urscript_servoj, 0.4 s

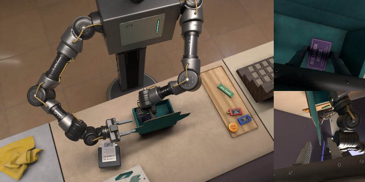R joints 47 51 -62 94 -35 41 43, 503 -164 1114, 0 99 -17, -100 0 -1, 44. L joints 72 -12 -121 82 -63 -28 6, 427 -45 872, 24 0 -97, 0 -100 0, 68. Torso joints 909. Base. Camera 793 -231 2251, -38 12 -92, 29 96 1
servoj([0.8281, 0.8959, -1.0881, 1.6452, -0.6178, 0.7117, 0.7445]) # right
rq_move(153) # right
servoj([1.2522, -0.2142, -2.1041, 1.4239, -1.0974, -0.4831, 0.0981]) # left
rq_move(98) # left
set_torso([0.909])
set_base([0.000, 0.000, 0.0000])

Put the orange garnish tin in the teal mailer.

servoj([0.8291, 0.8955, -1.0876, 1.6461, -0.6183, 0.7104, 0.7461]) # right
servoj([1.4323, -0.1547, -1.9993, 1.7067, -1.2571, -0.4241, 0.3025]) # left
set_base([0.000, 0.000, 0.0002])
